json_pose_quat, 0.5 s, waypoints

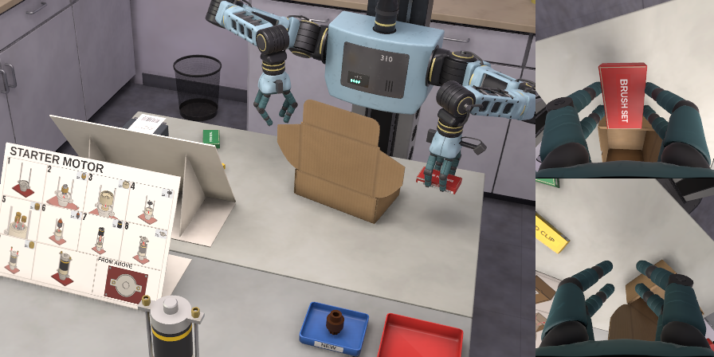R 425 -175 160, 1 8 -100, -67 74 6, 30, tips 19 -23 131, 19 23 131, -19 23 131, -19 -23 131. L 482 295 138, -2 0 -100, 99 -10 -2, 49, tips 19 31 131, 19 -35 131, -19 -34 131, -19 32 131. Base. Camera 2009 495 1124, -76 -33 -56, -42 91 3
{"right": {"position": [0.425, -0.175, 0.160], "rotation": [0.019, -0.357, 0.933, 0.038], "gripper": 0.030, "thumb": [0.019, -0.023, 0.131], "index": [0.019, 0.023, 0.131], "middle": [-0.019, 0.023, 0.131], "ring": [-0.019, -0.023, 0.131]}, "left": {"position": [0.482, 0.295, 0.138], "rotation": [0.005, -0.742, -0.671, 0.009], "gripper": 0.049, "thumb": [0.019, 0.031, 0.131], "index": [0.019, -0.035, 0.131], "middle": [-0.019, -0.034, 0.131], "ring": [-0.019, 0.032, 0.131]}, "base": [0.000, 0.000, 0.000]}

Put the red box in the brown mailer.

{"right": {"position": [0.424, -0.175, 0.159], "rotation": [0.019, -0.357, 0.933, 0.039]}, "left": {"position": [0.456, 0.116, 0.128], "rotation": [0.003, -0.749, -0.663, 0.002], "gripper": 0.034, "thumb": [0.019, 0.014, 0.127], "index": [0.019, -0.008, 0.124], "middle": [-0.019, -0.008, 0.124], "ring": [-0.019, 0.006, 0.124]}}
